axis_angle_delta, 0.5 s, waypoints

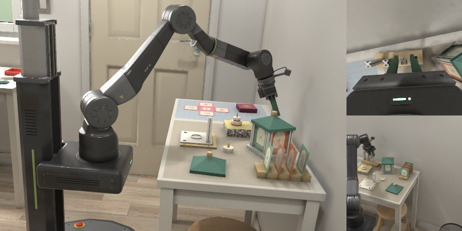R 739 207 103, 41 -6 -91, -12 -99 1, 31. Base. Camera 377 -1236 517, -4 95 -30, 100 6 6

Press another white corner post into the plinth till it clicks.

position: 0.4 -0.1 -2.0; rotation: 0.02 -0.20 0.98 0.6
base: 0.0 0.0 0.0
